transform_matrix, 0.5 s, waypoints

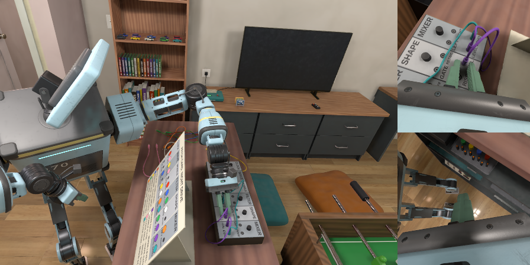R 286 10 60, -17 50 -85, 95 31 -1, 0. L 598 426 64, 66 -23 -71, -33 -94 0, 17. Base. Camera 1005 -8 781, -68 48 -55, 54 84 7
right matrix: -0.258 0.952 -0.167 0.286 0.810 0.307 0.500 0.010 0.527 -0.006 -0.850 0.060; gripper: 0.000
left matrix: 0.672 -0.333 0.661 0.598 -0.236 -0.943 -0.234 0.426 0.702 0.001 -0.712 0.064; gripper: 0.017
base: 0.000 0.000 0.000

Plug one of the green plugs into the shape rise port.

left matrix: 0.764 -0.332 0.554 0.562 -0.270 -0.943 -0.193 0.439 0.587 -0.002 -0.810 0.146
